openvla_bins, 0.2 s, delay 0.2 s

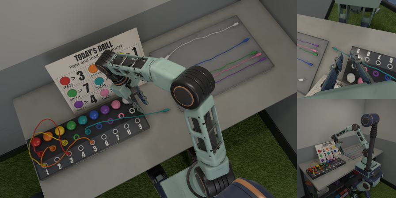R -28 25 1078, 41 55 73, -53 79 -30, 29. Base. Camera 1178, -1 -35 -94

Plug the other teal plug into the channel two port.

137 128 138 124 129 99 54 128 128 128
